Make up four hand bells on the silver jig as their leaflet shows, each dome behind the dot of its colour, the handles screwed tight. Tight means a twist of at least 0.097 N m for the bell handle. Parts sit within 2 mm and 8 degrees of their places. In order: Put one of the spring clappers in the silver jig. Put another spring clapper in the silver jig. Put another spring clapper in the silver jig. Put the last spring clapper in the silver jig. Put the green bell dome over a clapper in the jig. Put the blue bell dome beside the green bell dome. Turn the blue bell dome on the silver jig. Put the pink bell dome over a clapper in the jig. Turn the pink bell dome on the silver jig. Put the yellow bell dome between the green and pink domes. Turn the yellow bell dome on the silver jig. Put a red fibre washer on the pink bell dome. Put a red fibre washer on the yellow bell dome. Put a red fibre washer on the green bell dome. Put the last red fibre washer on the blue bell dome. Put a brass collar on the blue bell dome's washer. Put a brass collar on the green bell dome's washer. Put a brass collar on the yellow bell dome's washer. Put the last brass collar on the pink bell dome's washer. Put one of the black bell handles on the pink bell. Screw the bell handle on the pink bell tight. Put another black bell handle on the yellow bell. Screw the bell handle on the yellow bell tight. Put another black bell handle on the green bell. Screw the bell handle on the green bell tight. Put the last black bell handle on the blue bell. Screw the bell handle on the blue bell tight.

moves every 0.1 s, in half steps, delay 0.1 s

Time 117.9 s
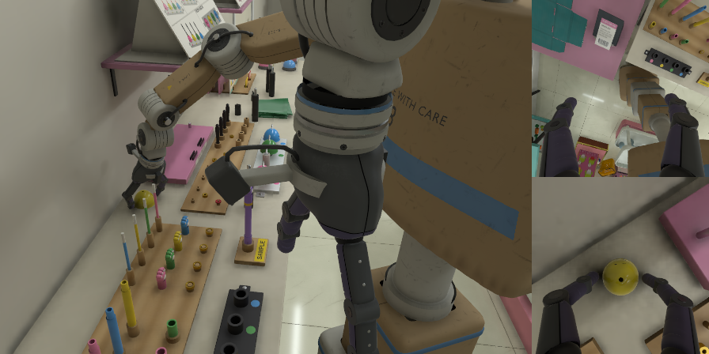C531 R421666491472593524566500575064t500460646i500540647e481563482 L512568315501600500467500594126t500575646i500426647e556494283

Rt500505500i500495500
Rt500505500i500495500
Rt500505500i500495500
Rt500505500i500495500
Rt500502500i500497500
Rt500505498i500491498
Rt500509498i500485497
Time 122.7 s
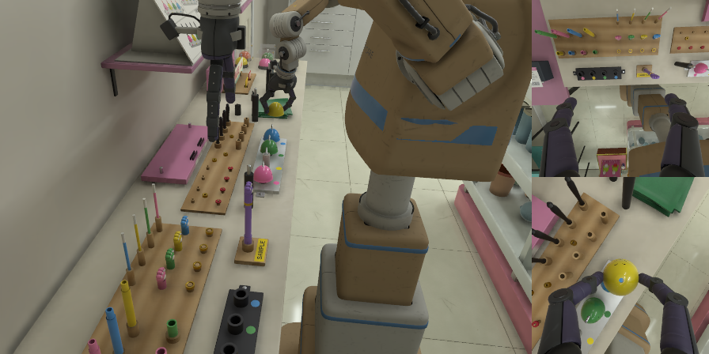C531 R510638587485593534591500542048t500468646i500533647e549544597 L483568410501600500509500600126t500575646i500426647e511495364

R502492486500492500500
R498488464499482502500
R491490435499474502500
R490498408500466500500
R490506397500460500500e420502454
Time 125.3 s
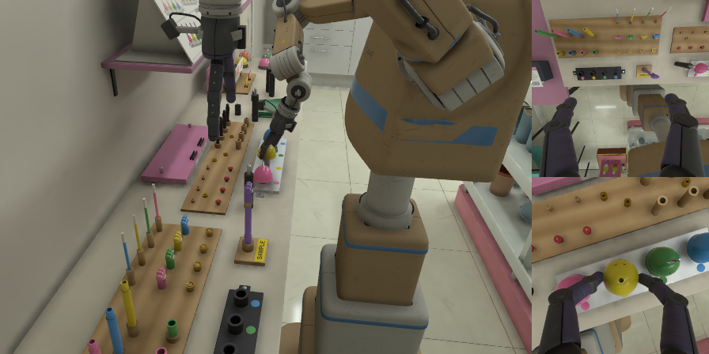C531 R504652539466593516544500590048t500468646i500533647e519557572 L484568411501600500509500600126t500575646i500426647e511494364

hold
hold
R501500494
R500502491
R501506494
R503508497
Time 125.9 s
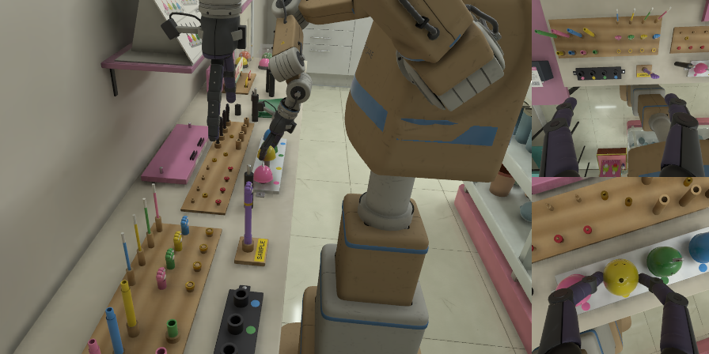C531 R503653538466593516544500590048t500468646i500533647e519558571 L484568411501600500509500600126t500575646i500426647e511494364

R503504499
hold
hold
R503506499
R502516501
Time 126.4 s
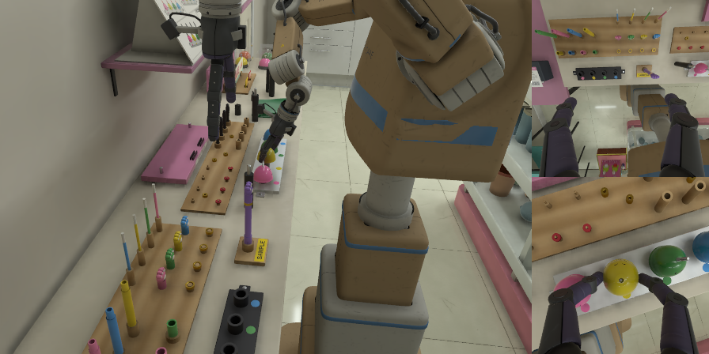C531 R503655538466593516544500590048t500468646i500533647e519559571 L484568411501600500509500600126t500575646i500426647e511494364

R502518501
R503512499
hold
hold
R503498499
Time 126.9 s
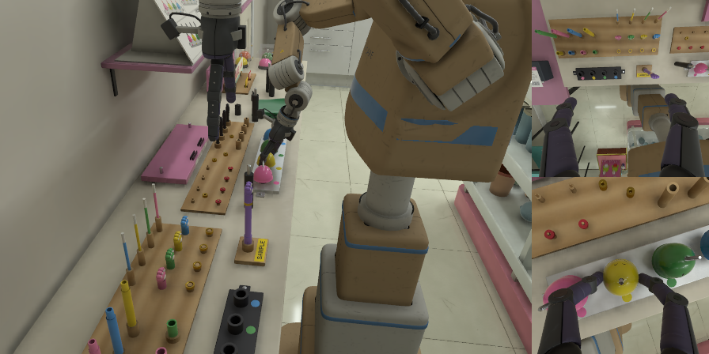C531 R503659538466593517544500590048t500468646i500533647e520561571 L484568411501600500509500600126t500575646i500426647e511494364

hold
Rt500508499i500488498
Rt500503499i500496499
R503496499t500499500i500501500
Rt500497500i500503500
R500496500497502497500t500495500i500505500
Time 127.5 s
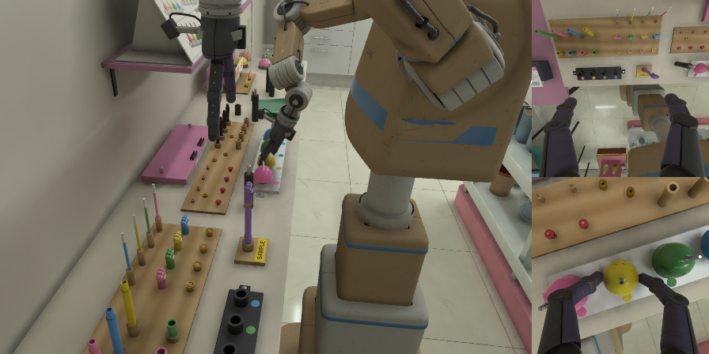C531 R504659538466593516544500590051t500467646i500534647e520561571 L483568411501600500509500600126t500575646i500426647e511494364

R497494501487510479500t500493500i500506500
R497494503478520460500t500495500i500504500
R495496502475522458500t500498500
R495498502475520463500t500505500i500495500
R499498502486512478500
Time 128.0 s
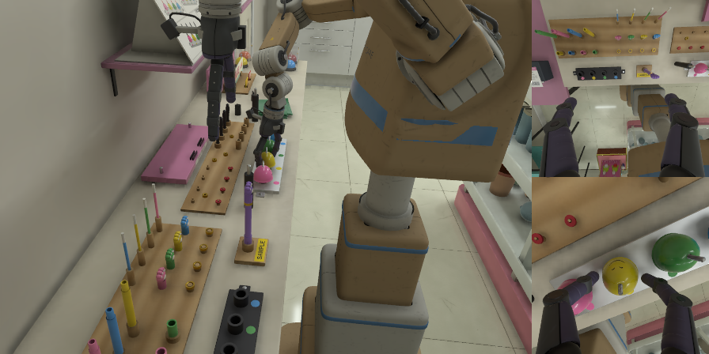C531 R503659539490599506554500584063t500460646i500539647e522556576 L483568411501600500509500600126t500575646i500426647e511494364

R500496500494504493500t500505500i500495500
Rt500505500i500495500
Rt500505500i500495500
R503498499t500502500i500495500
Rt500503499i500495499
Rt500507498i500489497
Rt500511497i500485496
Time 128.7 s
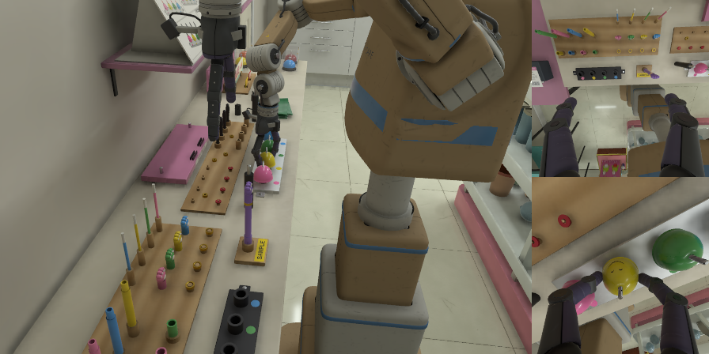C531 R503659539500600500559500581049t500467646i500532647e523556577 L483568411501600500509500600126t500575646i500426647e511494364

hold
Rt500511498i500485497
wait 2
R503498499500532500500
R503498499500564500500
R503498499501580498500
R503498499501588498500
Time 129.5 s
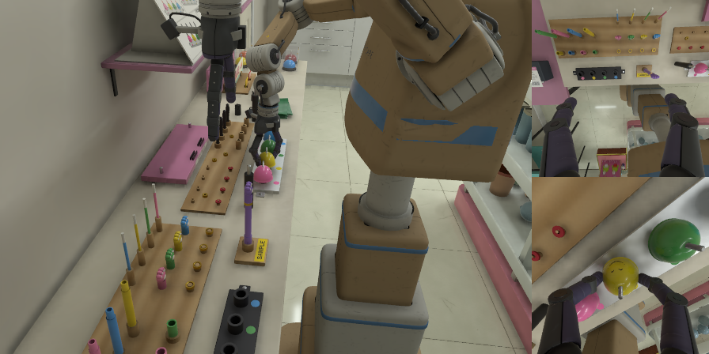C531 R503659539500600500576500565047t500468646i500532646e523557577 L483568411501600500509500600126t500575646i500426647e511494364

R503498499500588500500
R503498499500590500500e504506502
R503498499500588500500
R503498499500588500500
R503498499500590500500
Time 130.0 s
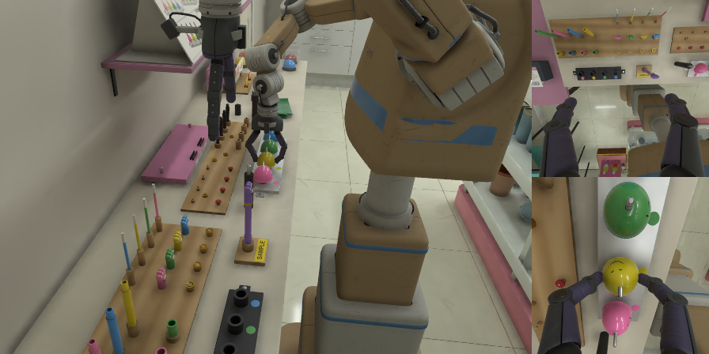C531 R503659539500600500600500494047t500468646i500532646e525560578 L484568411501600500509500600126t500575646i500426647e511494364

R503498499500592500500
R503498499500592500500
R503498499502590501500
R501498498502588501500e499506497
R503498499500592500500
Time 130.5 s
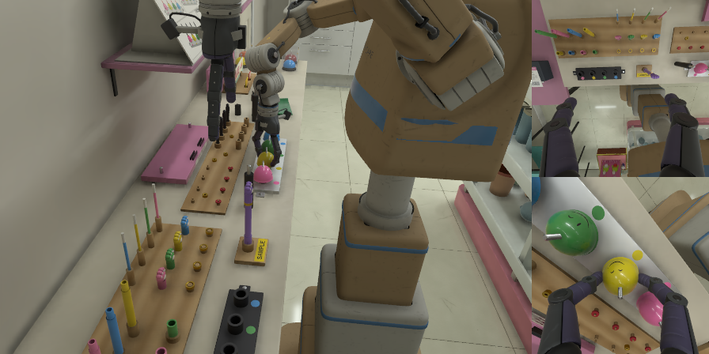C531 R503659539500600500554500416047t500468646i500532646e527563579 L484568411501600500509500600126t500575646i500426647e511494364

R503498499500590500500
R503498499500588500500
R503498499500576500500
R501498498500562500500
R503498499500536500500
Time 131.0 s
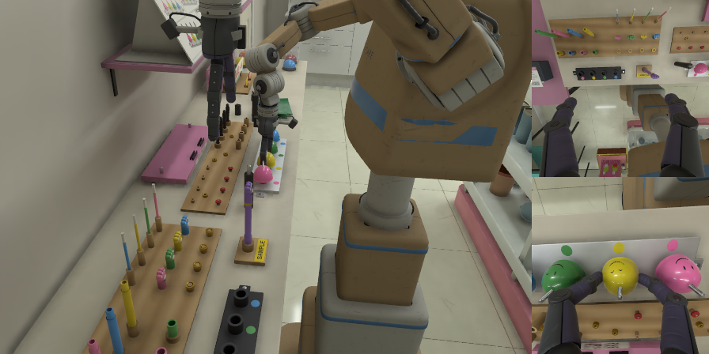C531 R503659539500600500475500403047t500468646i500532646e529566579 L484568411501600500509500600126t500575646i500426647e511494364

hold
hold
R503496499t500508499i500488498
Rt500503500i500496500
Rt500499500i500501500
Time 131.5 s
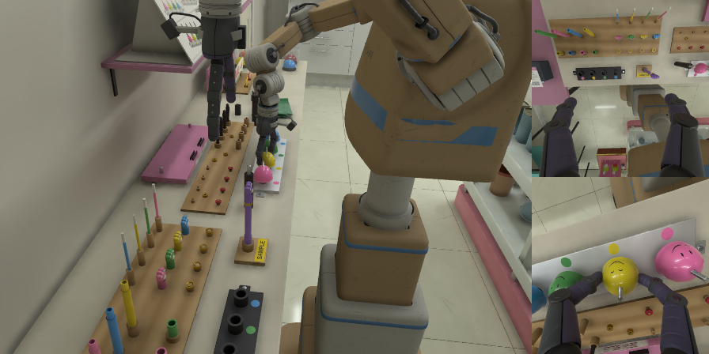C531 R503659539500600500460500409047t500468646i500532646e529566579 L484568411501600500509500600126t500575646i500426647e511494364

R502494501t500497500i500503500
R503484499t500495500i500505500e493484501
R501474498t500494500i500506500e490476502
R500462500i500504500e489470504
R503454499e489462506
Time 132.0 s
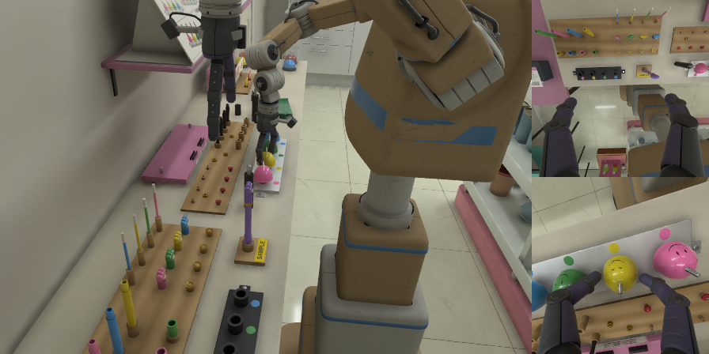C531 R503656539500600500460500408058t500463646i500537647e528563579 L484568411501600500509500600126t500575646i500426647e511494364

R503462499e488466501
R503476499e492480499
R501488498e495490498
hold
hold
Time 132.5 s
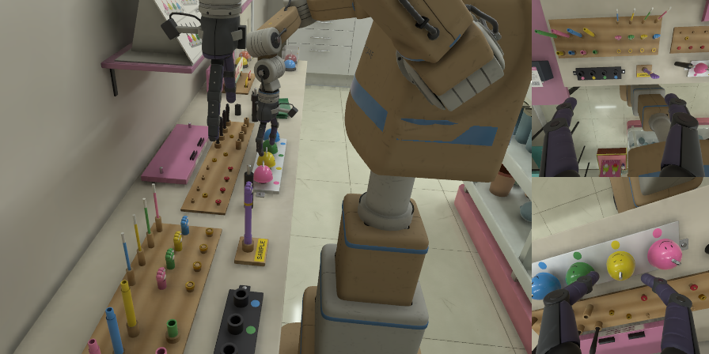C531 R503648539500600500460500408062t500460646i500539647e526556580 L484568411501600500509500600126t500575646i500426647e511494364

hold
Rt500498500i500502500
Rt500490502i500510502
Rt500477502i500523502
Rt500473501i500527501
Rt500479499i500525498
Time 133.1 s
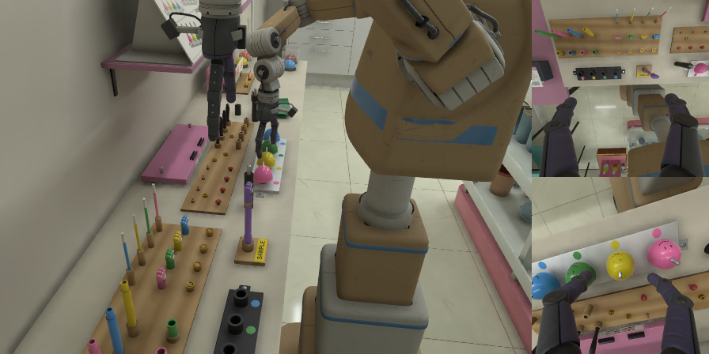C531 R503648539500600500460500408094t500444649i500554649e526556580 L484568411501600500509500600126t500575646i500426647e511494364

Rt500488498
Rt500492498
hold
Rt500499499
R499494493499490502500t500513500i500488500e492492494
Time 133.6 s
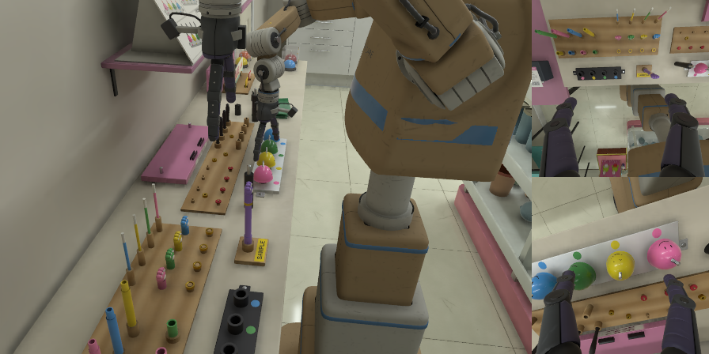C531 R503648539500600500460500408126t500424646i500574647e526556580 L484568411501600500509500600126t500575646i500426647e511494364

R494486484501472503500e480478487
R485476474501452503500t500511499i500490499e471476476
R478468462503432503500t500507500i500491499e467478470
R475464456503420503500t500506500i500490499e463468464
R475464456504416506500t500506500i500489500e461454459
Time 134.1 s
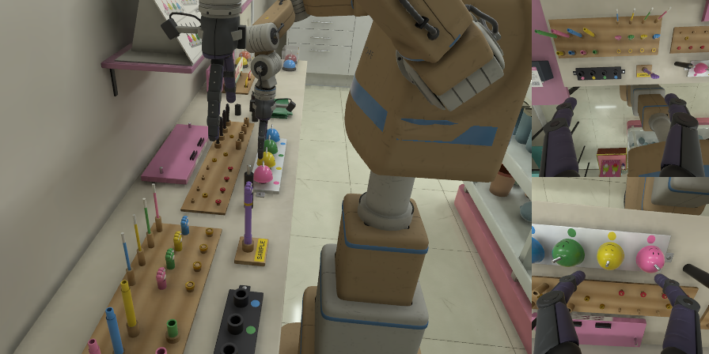C531 R500644533498600500494500400104t500439646i500559647e521552576 L484568411501600500509500600126t500575646i500426647e511494364

R475472456505418504500t500506500i500488500
R473480453505418504500t500507500i500488495
R472488449505418504500t500507500i500488491
R471494448507416503500t500508500i500487485
R469496447509418504500t500508497i500489489
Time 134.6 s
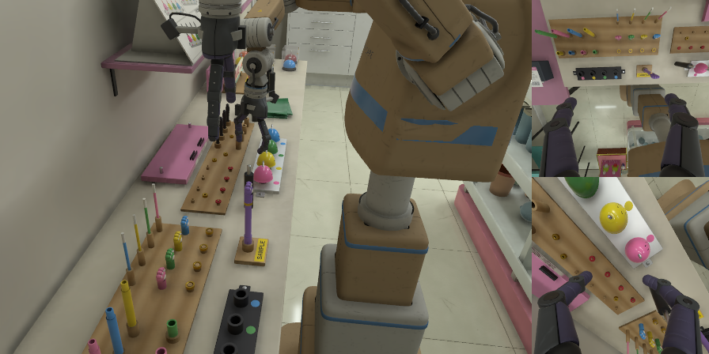C531 R491638519493600501573506432071t500451646i500538640e512544564 L484568411501600500509500600126t500575646i500426647e511494364

R469496447508418506500t500508493i500489493
R470500450509418504500t500508490i500490497
R472504450509416504500t500512487i500494499
R474512454509416504500t500511491i500495500
R476522459511416505500t500508494i500498500
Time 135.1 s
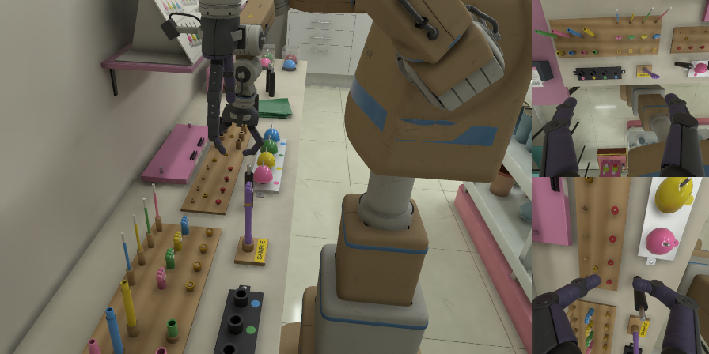C531 R482639506489599502599511497043t500465636i500524630e505542548 L483568411501600500509500600126t500575646i500426647e511494364

R479532463514416504500t500505498
R480540465514418504500t500505499
R480544465514416504500t500505500
R480542467514418504500t500505500i500498499
R481540468514422504500t500505499i500494498e505538459
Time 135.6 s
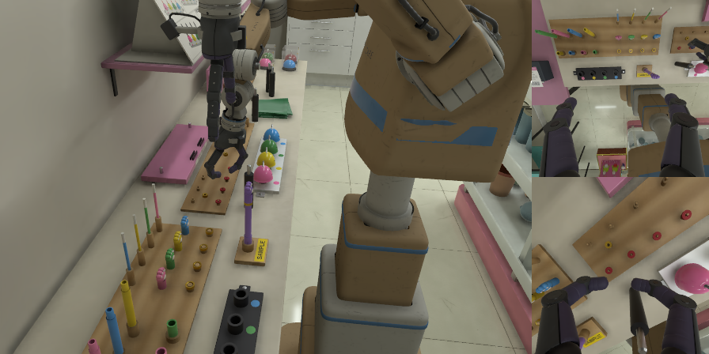C531 R475650494484599504564507576029t500477630i500522631e503546532 L483568410501600500509500600126t500575646i500426647e511494364

R484538471514426504500t500499500i500498500e508550466
R489532480510442502500t500499501i500501501e509544475
R496522489505470502500t500499501i500503501e507530488
R501512498501490503500e504518495
hold
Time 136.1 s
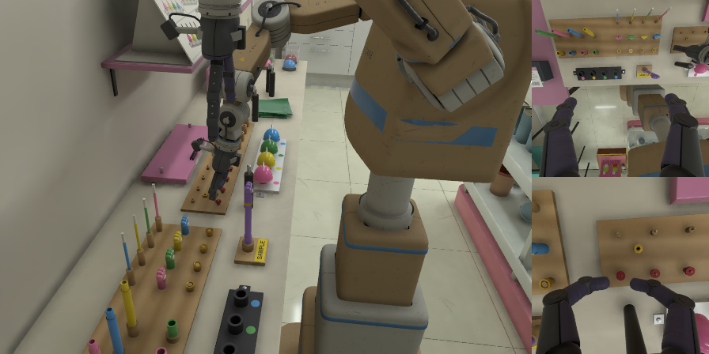C531 R471659488481598504521500598026t500478630i500520630e504556523 L483568410501600500509500600126t500575646i500426647e511494364

hold
hold
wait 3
R502498505
hold
hold
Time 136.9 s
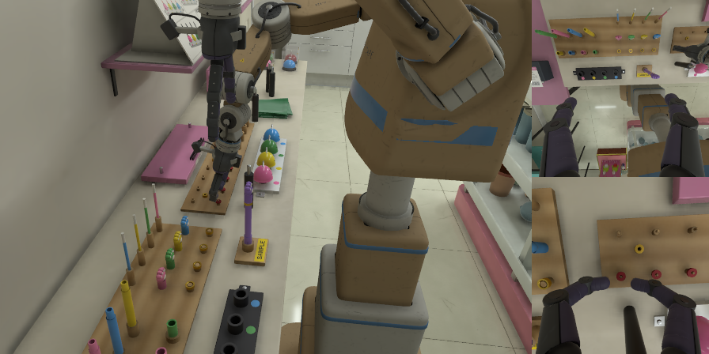C531 R471660488480598504519500598027t500478630i500521631e505557523 L483568410501600500509500600126t500575646i500426647e511494364

hold
R503506503
R503514503502498501500
R504520502
R504522500
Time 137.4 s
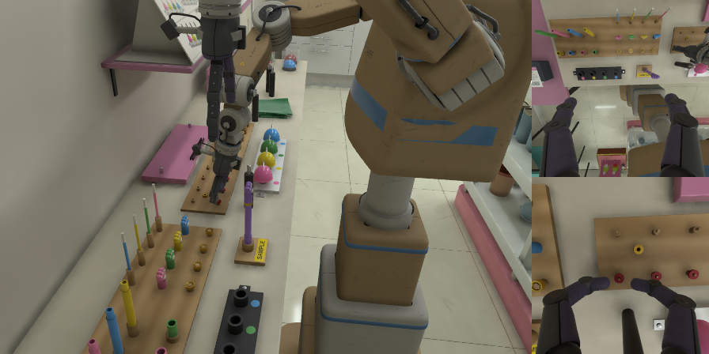C531 R471662489480598504519499598027t500478630i500521631e505558523 L483568410501600500509500600126t500575646i500426647e511494364

R504516502e507524503
R503510503t500506500i500495500e507522505
R503504503
Rt500505500i500495500
R502498501t500503500i500495500
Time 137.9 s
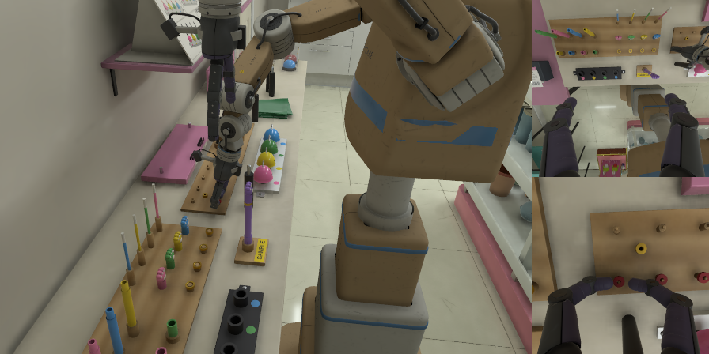C531 R471666489480598505519499598019t500482630i500518631e506563523 L483568410501600500509500600126t500575646i500426647e511494364

Ri500495500
Rt500503500i500495500
Rt500503500i500495500
Rt500500499i500499499
Rt500501498i500496497
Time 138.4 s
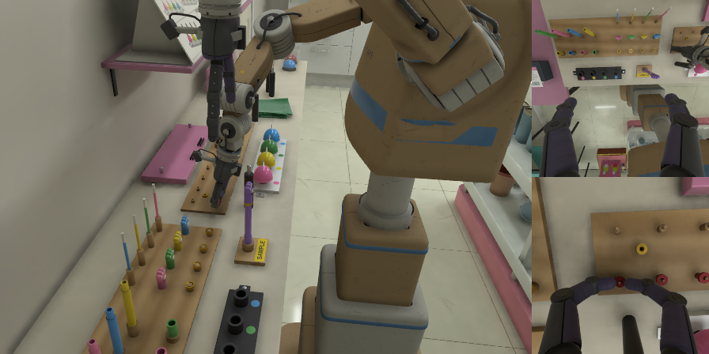C531 R471666489480598505519499598011t500486631i500513631e506563522 L483568410501600500509500600126t500575646i500426647e511494364

Rt500502498i500495497
Rt500503498i500494497
R504496502t500504498
R504484502
R505470504
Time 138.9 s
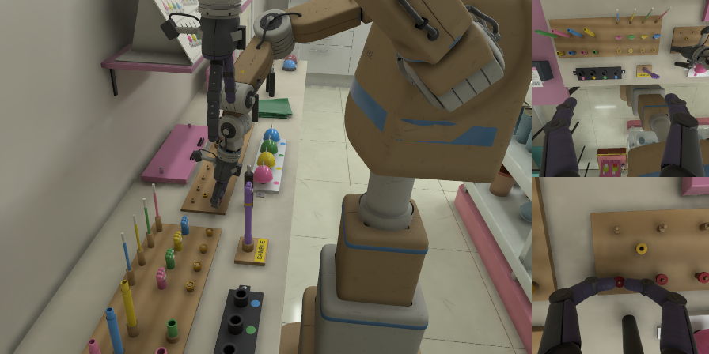C531 R471666489480598505519499598010t500485630i500512630e506563523 L483568410501600500509500600126t500575646i500426647e511494364

R514448513
R523430523
R529416528498500499500
R534410532
R541414540
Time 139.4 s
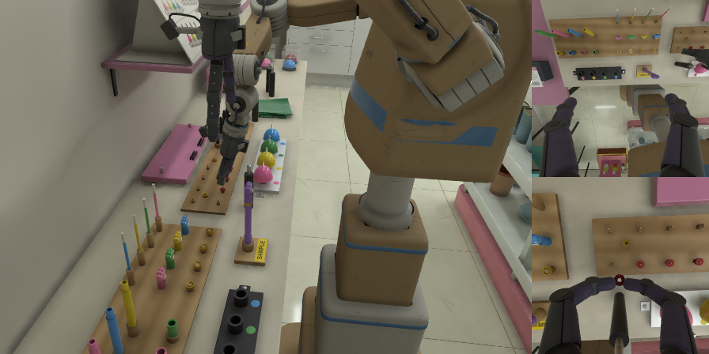C531 R476648494479598503518501598009t500486630i500511630e503552533 L483568410501600500509500600126t500575646i500426647e511494364

R549430548
R560456562501502498500
R569488567
R567516567
R559534559
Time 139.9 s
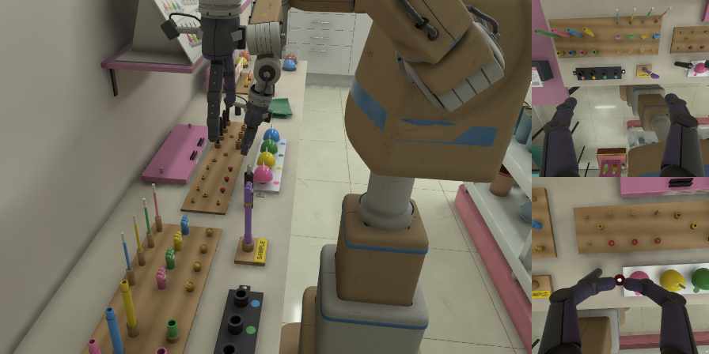C531 R491637508479598503519501598009t500486630i500512630e506542551 L484568410501600500509500600126t500575646i500426647e511494364

R552538547i500495498
R536530531t500502499i500497499
R521524518
R509518508
R504508502
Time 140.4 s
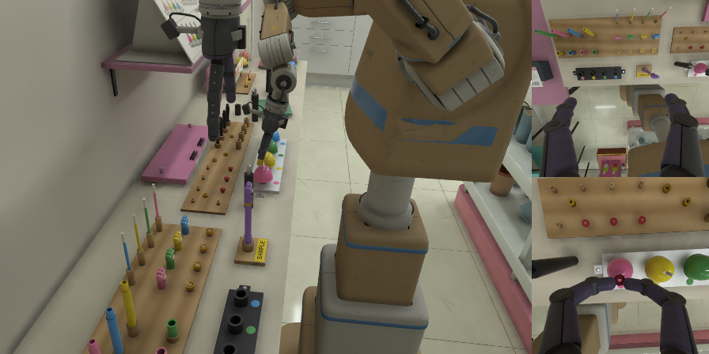C531 R500645518480598503519501598009t500486630i500512630e510549561 L484568411501600500509500600126t500575646i500426647e511494364

hold
hold
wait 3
R502498496
hold
hold
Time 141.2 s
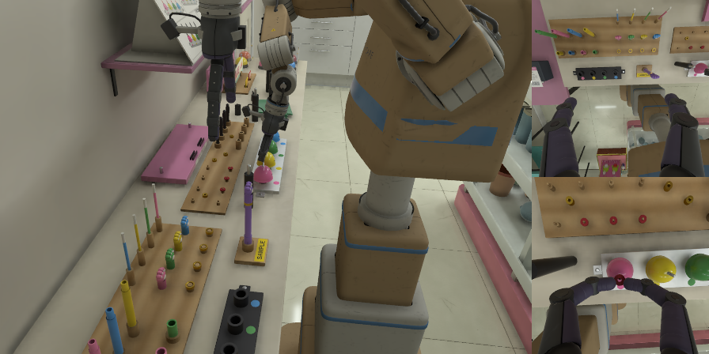C531 R500647518480598504519500598009t500486630i500512630e510550560 L484568411501600500509500600126t500575646i500426647e511494364

hold
R504502500
R506508501
R504514502
R502514501
R502516501
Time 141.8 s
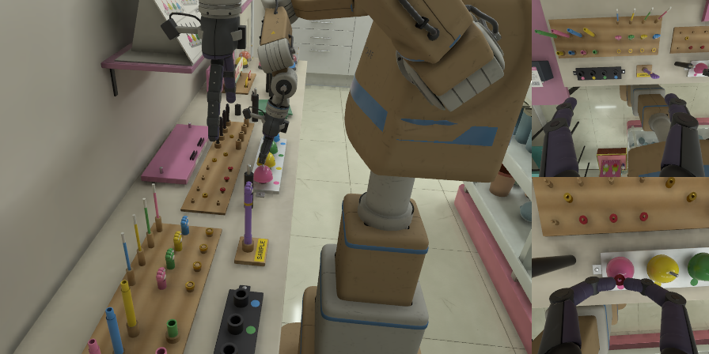C531 R501649518480598504519500598009t500486630i500512630e511552560 L484568411501600500509500600126t500575646i500426647e511494364

R502514501499500502500
R502512501
R504510502
R503504499
R503500499
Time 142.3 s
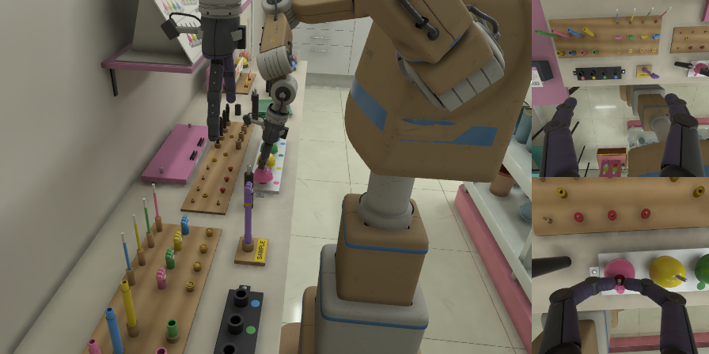C531 R501653518479598503519501598009t500486630i500512630e511555560 L484568411501600500509500600126t500575646i500426647e511494364

hold
hold
hold
Rt500501500
R503494499i500499500
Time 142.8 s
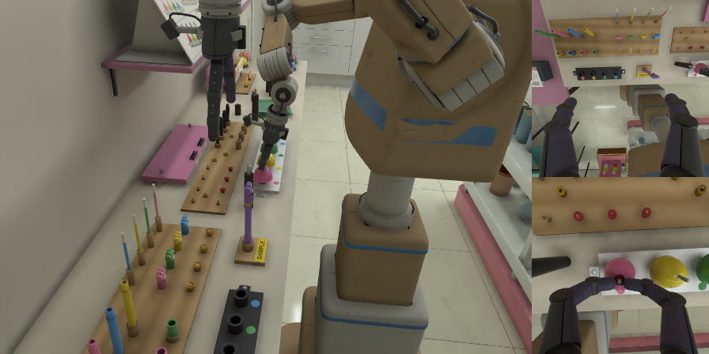C531 R501654518479598503519501598009t500486630i500512630e511555560 L483568411501600500509500600126t500575646i500426647e511494364

Rt500499500i500501500
R502494501t500497500i500504500
R502486501t500496500
R499476497t500498500i500504500
R486466492
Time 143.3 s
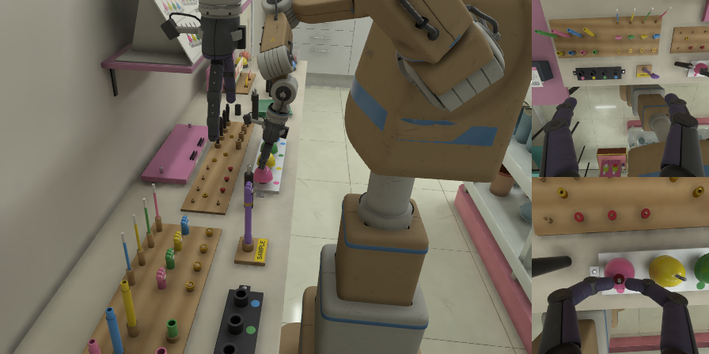C531 R501652518479598503519501598015t500483630i500514630e511554561 L483568411501600500509500600126t500575646i500426647e511494364

R469458482t500496500i500506500
R447458470503500499500t500495500
R430464465e477464457
R426490461i500502500
R429518462
